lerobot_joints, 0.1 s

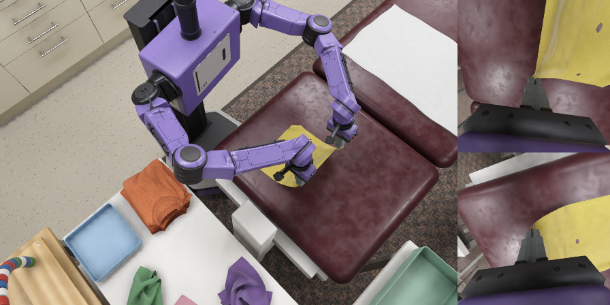R joints 105 27 68 86 -63 -85 3, 593 -112 872, 22 -4 -98, -96 17 -22, 3. L joints 82 24 100 75 42 102 -82, 630 95 872, 22 -4 -97, -96 17 -22, 2. Torso joints 672. Base. Camera 654 -547 2024, -26 30 -92, 80 60 -4
{"right_j1.pos": 105.0, "right_j2.pos": 27.2, "right_j3.pos": 68.3, "right_j4.pos": 86.0, "right_j5.pos": -63.1, "right_j6.pos": -84.8, "right_j7.pos": 2.6, "right_grip.pos": 3, "left_j1.pos": 82.2, "left_j2.pos": 24.2, "left_j3.pos": 99.8, "left_j4.pos": 74.6, "left_j5.pos": 41.6, "left_j6.pos": 101.5, "left_j7.pos": -82.0, "left_grip.pos": 2, "t1.pos": 671.6, "forward.pos": 0.0, "left.pos": 0.0, "turn_left.pos": 0.0}

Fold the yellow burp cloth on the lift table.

{"right_j1.pos": 104.5, "right_j2.pos": 26.7, "right_j3.pos": 68.5, "right_j4.pos": 84.5, "right_j5.pos": -64.3, "right_j6.pos": -84.2, "right_j7.pos": 1.8, "right_grip.pos": 6, "left_j1.pos": 82.2, "left_j2.pos": 22.9, "left_j3.pos": 100.0, "left_j4.pos": 72.1, "left_j5.pos": 41.5, "left_j6.pos": 100.3, "left_j7.pos": -82.7, "left_grip.pos": 5, "t1.pos": 670.4, "forward.pos": 0.1, "left.pos": 0.0, "turn_left.pos": 0.0}
